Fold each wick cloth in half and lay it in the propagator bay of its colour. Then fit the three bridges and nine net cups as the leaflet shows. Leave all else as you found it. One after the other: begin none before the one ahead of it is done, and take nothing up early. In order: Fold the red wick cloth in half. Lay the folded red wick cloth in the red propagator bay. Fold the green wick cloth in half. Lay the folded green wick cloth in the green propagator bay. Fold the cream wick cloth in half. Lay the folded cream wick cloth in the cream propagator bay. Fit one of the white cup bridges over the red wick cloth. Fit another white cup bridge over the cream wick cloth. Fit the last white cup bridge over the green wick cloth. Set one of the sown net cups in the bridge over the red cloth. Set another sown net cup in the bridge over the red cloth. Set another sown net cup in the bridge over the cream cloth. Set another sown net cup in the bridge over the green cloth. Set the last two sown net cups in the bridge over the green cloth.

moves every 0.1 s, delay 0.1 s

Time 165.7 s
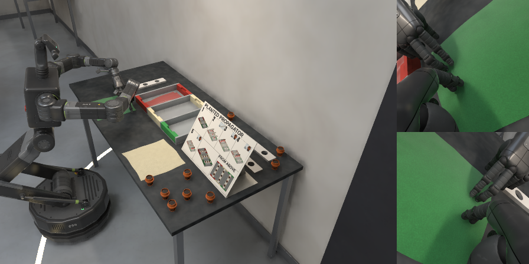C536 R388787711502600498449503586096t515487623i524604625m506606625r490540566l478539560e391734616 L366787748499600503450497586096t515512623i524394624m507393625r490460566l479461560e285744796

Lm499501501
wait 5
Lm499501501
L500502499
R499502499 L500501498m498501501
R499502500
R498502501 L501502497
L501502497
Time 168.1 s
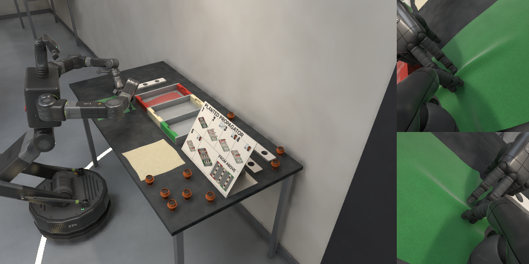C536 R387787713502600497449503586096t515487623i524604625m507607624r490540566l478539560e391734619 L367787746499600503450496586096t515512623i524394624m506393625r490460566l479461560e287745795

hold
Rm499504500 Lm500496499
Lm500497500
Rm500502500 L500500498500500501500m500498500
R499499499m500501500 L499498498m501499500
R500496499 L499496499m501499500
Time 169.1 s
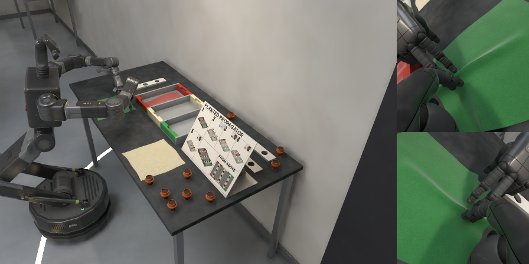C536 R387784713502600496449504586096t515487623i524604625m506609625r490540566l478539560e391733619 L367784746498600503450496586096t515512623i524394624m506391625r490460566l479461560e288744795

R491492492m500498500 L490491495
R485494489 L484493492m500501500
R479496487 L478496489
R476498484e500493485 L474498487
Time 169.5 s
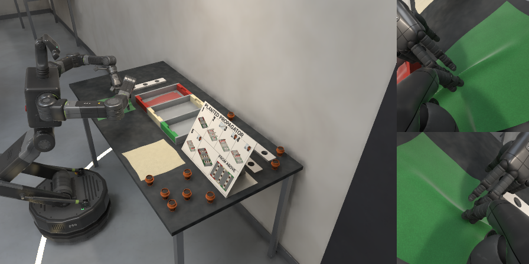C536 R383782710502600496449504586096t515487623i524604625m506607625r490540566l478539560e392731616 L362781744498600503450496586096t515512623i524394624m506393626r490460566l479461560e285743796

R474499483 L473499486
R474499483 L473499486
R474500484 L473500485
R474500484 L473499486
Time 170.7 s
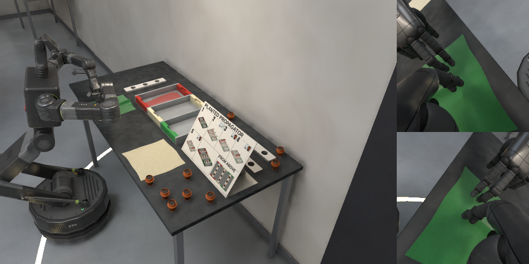C536 R354782692503600495449505586096t515487623i524604625m506607625r490540566l478539560e391726601 L332781729497600504449495586096t515512623i524394624m506394625r490460566l479461560e264737798

R494505495 L493505496
R497506497 L497506498
R499506498 L500506499
R500506499 L500505499
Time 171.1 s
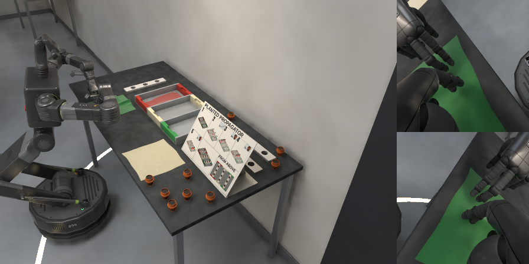C536 R352784691503600495449505586096t515487623i524604625m506607625r490540566l478539560e391727600 L330784728497600504449495586096t515512623i524394624m506394625r490460566l479461560e262737797

R500505499 L499504499
L499503499
R499501499
hold
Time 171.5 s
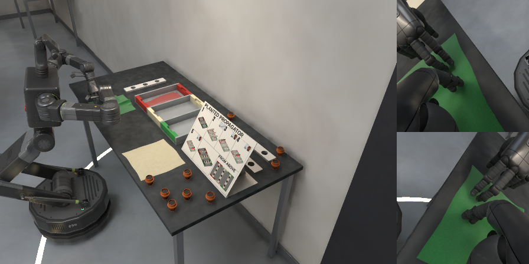C536 R353786691503600495449505586096t515487623i524604625m506607625r490540566l478539560e391728601 L330786728497600504449495586096t515512623i524394624m506394625r490460566l479461560e262738797

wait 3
R500501499 L500500499
R500502499 L499502499
R500504498 L499504499
R500504498 L499504499
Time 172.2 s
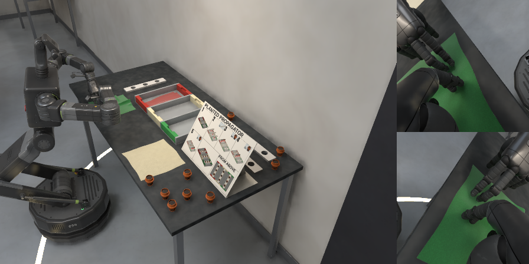C536 R352787691502600496449505586096t515487623i524604625m506607625r490540566l478539560e391729601 L330786728497600504449495586096t515512623i524394624m506394625r490460566l479461560e262738797

L499504499
L499503500
R500502499 L499502500
hold
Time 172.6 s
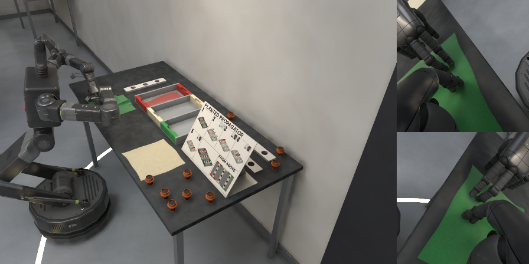C536 R352787691502600497449504586096t515487623i524604625m506607625r490540566l478539560e391729600 L330787728498600503449496586096t515512623i524394624m506394625r490460566l479461560e261738797

Lm501499501
Rm500499501
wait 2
L499501499
R499502499
L500502498501501501500m500498500
R499502500 L500502498
R499502500 L500501497
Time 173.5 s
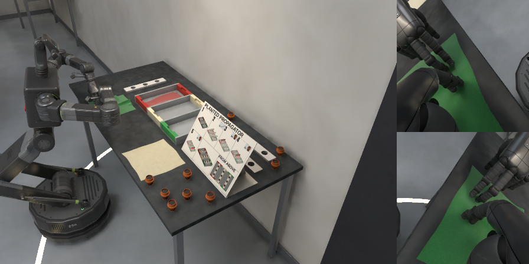C536 R352787691502600497449504586096t515487623i524604625m506606625r490540566l478539560e391729600 L330787728498600503449496586096t515512623i524394624m506395625r490460566l479461560e261738797

R498502501 L500501497
Rm501502500 L501501497m501496500
R498502501 L501502497m501495500
R498502501m501505500 L501502496m501494500
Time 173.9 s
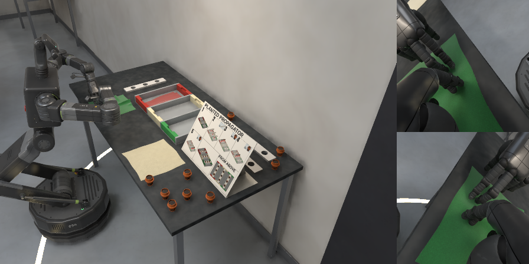C536 R352787692502600497449504586096t515487623i524604625m506603626r490540566l478539560e391729601 L330787727498600503449496586096t515512623i524394624m506397626r490460566l479461560e262738797

R498502501 L501502496m501492500
R498502501m500507499 L501501496m501490499
R498502501m500509499 Lm500488499
R498502501m500510499 L501502497m500488498
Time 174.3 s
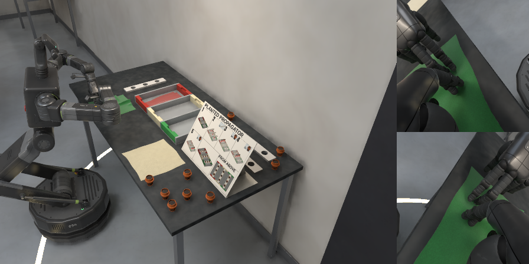C536 R352787693502600497450504586096t515487623i524604625m506601626r490540566l478539560e391729602 L331787727498600503449496586096t515512623i524394624m507399626r490460566l479461560e263739797

R498502501m500511499 L500501497m500490498
R498502501m500511499 L500501497m500491498
Rm500512499
Rm500512498
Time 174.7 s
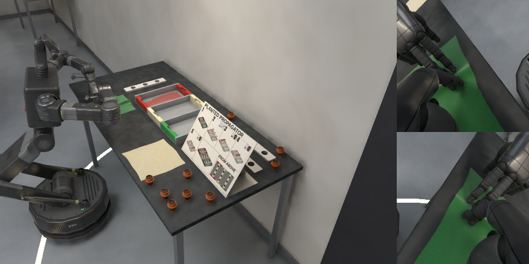C536 R351787693502600497450504586096t515487623i524604625m506603626r490540566l478539560e391729603 L331787726498600503449496586096t515512623i524394624m507390625r490460566l479461560e264739797

Rm500511498 Lm500497499
Rm500509498 Lm500498499
Lm500499500
Rm500505499 L500500499m499500500
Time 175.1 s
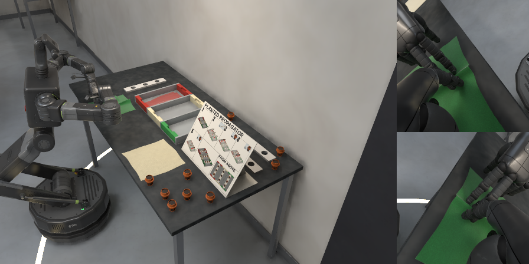C536 R351787693502600496450504586096t515487623i524605625m506610625r490540566l478539560e391729603 L331787726498600504449496586096t515512623i524394624m507389624r490460566l479461560e265739797

Rt500502501i500498501m500499500 Lt500498501i500505501m500504501
R499499499t500508502i500492501m500490501 L500498500t500493501i500511501m500511501
R499497499t500512501i500488500m500485500 L499496500t500489501i500515501m500515501
R500494498t500512501i500489500 L499493501t500488501i500512500m500514501
R500490497t500511500i500490500m500488500 L498490501t500488500i500511500m500512500
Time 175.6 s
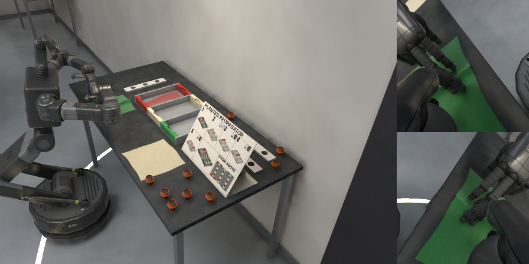C536 R351786693502600496449505586085t515497625i524594626m506599625r490540566l478539560e391729603 L331786726497600504450495586084t515503624i524407626m506401625r490460566l479461560e265739797

R501488496t500511500i500488500m500488500 L498488501t500488500i500512500m500512500
R501488496t500511500i500488500m500488500 L498488501t500488500i500512500m500512500
R500489498t500511500i500490500m500488500 L502489502t500488500i500512500m500512500
R500491499t500510500i500489500m500488500 L507491503t500489500i500507500m500512500
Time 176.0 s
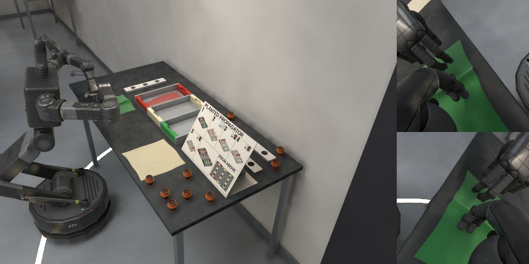C536 R352782692503600495449505586058t515510625i524581626m506585625r490540566l478539560e391727602 L331782727497600504450495586055t515489625i524421625m506416626r490460566l479461560e264738798

R499494500t500510500i500495500m500488500 L513494505t500490500i500505500m500512500
R499496501501501500500t500509500i500494500m500494500 L518496506499500500500t500499500i500503500m500502500
R498497502t500503500m500495500 L523497507t501485497i499511498m500507498r500500498l500500498
R497498502t500503500i500497500 L525498507499500499500t500498500i500502500m500503500r501500500l500501500
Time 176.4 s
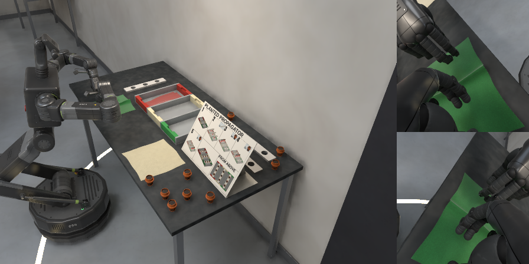C536 R352780693503600496450505586037t515521625i524573626m506573625r490540566l478539560e391726602 L337780729497600503450496586038t515480625i524428625m506426626r490460566l479461560e267739798

R496499503501500501500t501506498i499496499m500496499r500500499l501500499 L525499507t501490498i499505499m500507498l500500499
R497500503t500501500i500499500m500499500r499500500l501500500 L525499507500501499500t500504501i500496501m500500501r500500501l500500501
R497500502t500501500r499500500 L525499507500501499500
R497499502501501500500r500500501 L526499507
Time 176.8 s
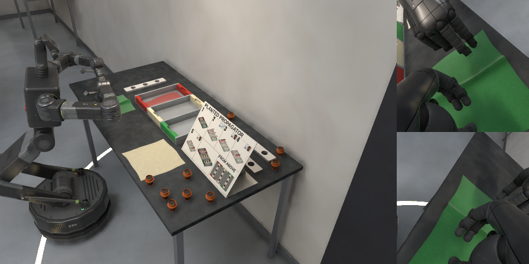C536 R350780694502600497450504587030t515524624i523569625m506570625r490540566l479539559e391726603 L347780733498600502450497587027t516473624i523432625m506431625r490460566l479461559e274741797

R497499503 L526499507499500499500
R497499503501500501500 L525499507
R496499503501500501500 L524499506
R496499504 L524499504500501499500
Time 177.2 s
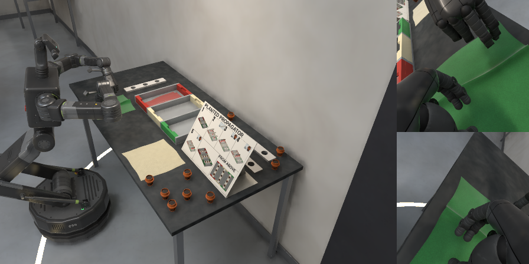C536 R349780696501600498451502587032t515524624i524570626m506570625r490540566l479539560e391726605 L357780736499600501450499587032t515477624i523430625m506430625r490460566l479461559e282744796

R495499506501500500500 L523499501e520501496
R494500508 L522499499
R492500510 L520499495
R491500512 L518499492
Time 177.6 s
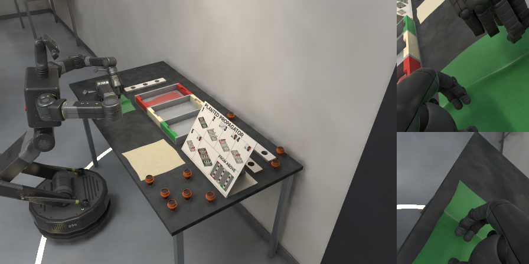C536 R347780699501600499451502587032t515524624i524570626m506570625r490540566l479539560e391727608 L366780736499600501451499587032t515477624i523430625m506430625r490460566l479461559e290745794

R491499513 L517499490
R490500513e500497518 L516499489
R490500514e500497518 L516500489
R490500514e499498518 L516500489
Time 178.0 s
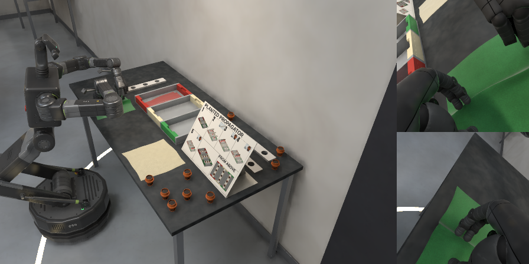C536 R344780704501600499451502587031t515524624i524570626m506570625r490540566l479539560e391726615 L373780733499600501451499587032t515477624i523430625m506430625r490460566l479461559e298746792

R491500512 L514500490
R492502509 L511501492
R496504505 L506504495
R498504501 L503505497
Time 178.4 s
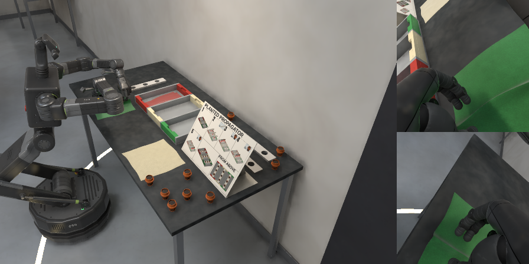C536 R341781709501600498451502587031t515524624i524570626m506570625r490540566l479539560e391726621 L379781730499600501451499587032t515477624i523430625m506430625r490460566l479461559e304747789

R499504499 L500504498
R499503499 L500503498
L499501499
hold
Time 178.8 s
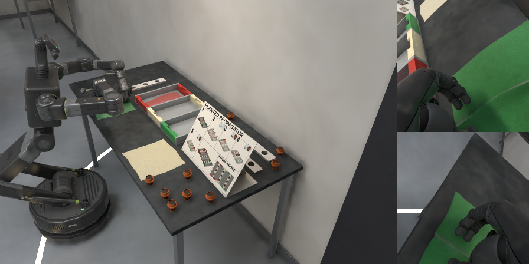C536 R341783710501600499451502587031t515524624i524570626m506570625r490540566l479539560e391727622 L379783729499600501451499587032t515477624i523430625m506430625r490460566l479461559e304748789

hold
hold
R499500498 L500500499
R499502498501501500500 L500501499
R500503498 L500502498499500500500
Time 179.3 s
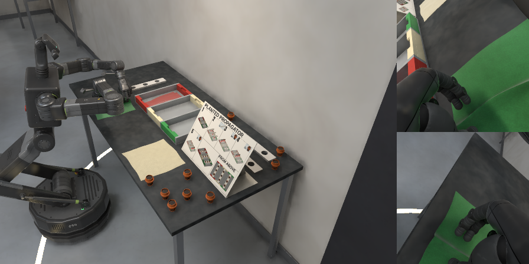C536 R341783710501600499451501587031t515524624i524570626m506570625r490540566l479539560e391727622 L379783730499600501451499587032t515477624i523430625m506430625r490460566l479461559e304748789

R500504499 L499503498
R500504499501500501500 L499504498
R499504499 L499504499500500499500
R500503498 L500504498
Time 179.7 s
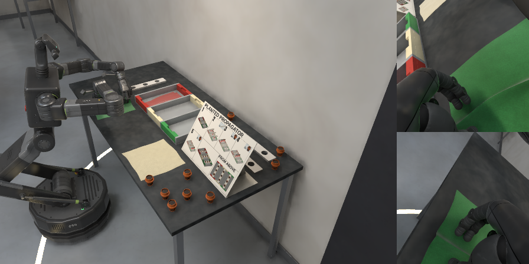C536 R341785710500600500451500587031t515524624i524570626m506570625r490540566l479539560e391729621 L379785729499600500451500587032t515477624i523430625m506430625r490460566l479461559e304749789

R499503498
hold
L500499499
hold
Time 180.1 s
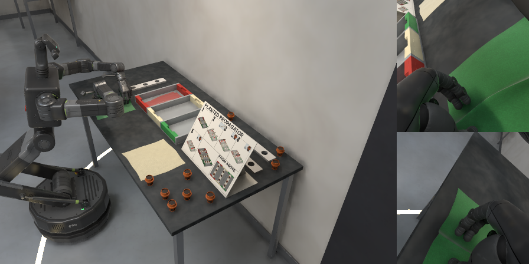C536 R341786709500600500451500587031t515524624i524570626m506570625r490540566l479539560e391730621 L379786729500600500451500587032t515477624i523430625m506430625r490460566l479461559e303750789

hold
L499500499
R500501499 L499501499
R500502499 L499502499
R500503499 L500502499
R499502499 L500502499
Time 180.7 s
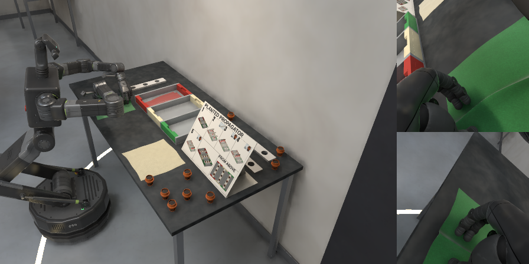C536 R341787709500600500451500587031t515524624i524570626m506570625r490540566l479539560e391730621 L379787729500600500451500587032t515477624i523430625m506430625r490460566l479461559e303750788

hold
L499501499
R500501499t500499500i500501500
hold
Li501499500
Lm500499500
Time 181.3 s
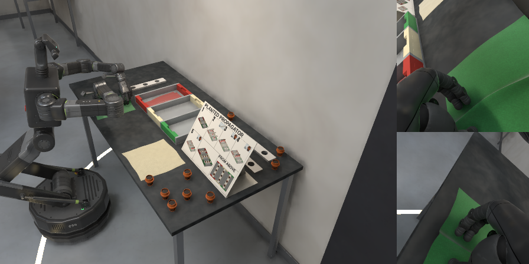C536 R341787710500600500451500587032t515523624i524570625m506570625r490540566l479539560e391731621 L379787729500600500451501587032t515477624i524430625m506430625r490460566l479461559e303750788

hold
Lt499500500
Rt500502500i500498500m500498500 L499501499t500497500i500502500m500502500
R500500499t500505500i500495500m500496500 Lt500495500i500504500m500505500
Rm500496500
Rt500505500i500494500m500496500 L499500499t500495500i500505500m500505500
Rt500505500i500493500m500496500 Lt500494500i500505500m500505500
Rt500505500i500493499m500496500 Lt500494500i500505500m500505500
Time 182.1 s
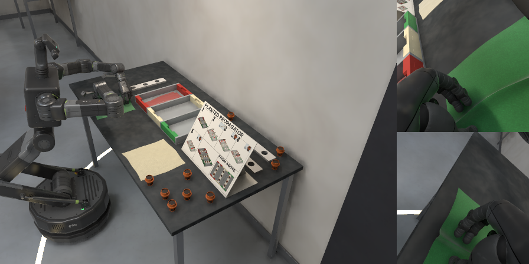C536 R341787710500600500451499587024t515527624i524567626m506566625r490540566l479539560e391731621 L379787729500600500451500587026t515475625i524434625m506435625r490460566l479461559e303750788

Rt500504500i499497499m500496500 Lt500493500i500505500m500505500
Rt500504500i499498499m500495500 L500500498t500495499i500506500m500505500
R500500498t500505500 Lt500497499i500506500m500505500
Rt500505500m500495500 L500500498i500506500m500505500
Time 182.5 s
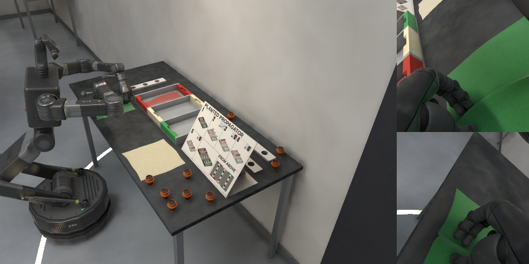C536 R341787710500600500451499587015t515532625i524564626m506560625r490540566l479539560e391731621 L379787729500600500451500587017t515472625i524440626m506441625r490460566l479461559e303750788

Rt500505500m500495500 Li500506500m500505500
Rt500506499m500495500 Li499507500m500505500
Rt500507499m500495500 Li499507499m500506500
Rt500507499m500495500 Li499508498m500506500
